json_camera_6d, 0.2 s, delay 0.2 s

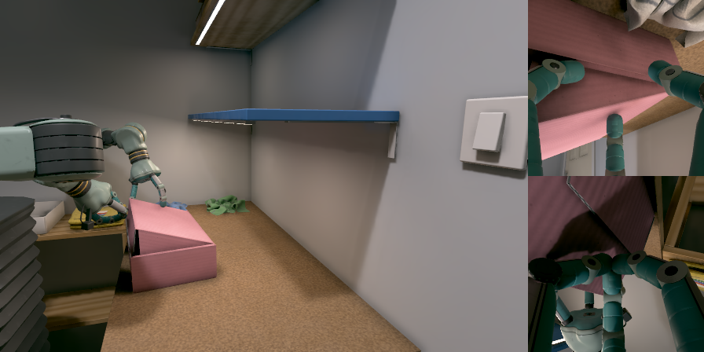R -403 108 920, 27 53 80, -92 -10 38, 0, tips 0 -12 143, 6 0 143, -7 0 143. L -339 94 1039, 36 93 -7, 23 -2 97, 65, tips 0 41 147, 35 -20 146, -34 -22 146. Base. Camera 385, 1 -99 -17
{"right": {"position": [-0.403, 0.108, 0.920], "rotation": [-0.282, 0.840, -0.463, -0.920, -0.100, 0.379], "gripper": 0.000, "thumb": [0.000, -0.012, 0.143], "index": [0.006, 0.000, 0.143], "middle": [-0.007, 0.000, 0.143]}, "left": {"position": [-0.339, 0.094, 1.039], "rotation": [-0.904, 0.366, 0.220, 0.230, -0.019, 0.973], "gripper": 0.065, "thumb": [0.000, 0.041, 0.147], "index": [0.035, -0.020, 0.146], "middle": [-0.034, -0.022, 0.146]}, "base": [0.000, 0.000, 0.000]}

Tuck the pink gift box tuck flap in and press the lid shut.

{"right": {"position": [-0.406, 0.099, 0.915], "rotation": [-0.277, 0.836, -0.473, -0.923, -0.096, 0.372], "gripper": 0.000, "thumb": [0.000, -0.003, 0.138], "index": [-0.007, -0.005, 0.134], "middle": [0.006, -0.006, 0.134]}, "left": {"position": [-0.339, 0.098, 1.040], "rotation": [-0.905, 0.363, 0.224, 0.231, -0.025, 0.973], "gripper": 0.050, "thumb": [0.000, 0.040, 0.147], "index": [0.034, -0.019, 0.147], "middle": [-0.025, -0.018, 0.145]}, "base": [0.000, 0.000, 0.000]}
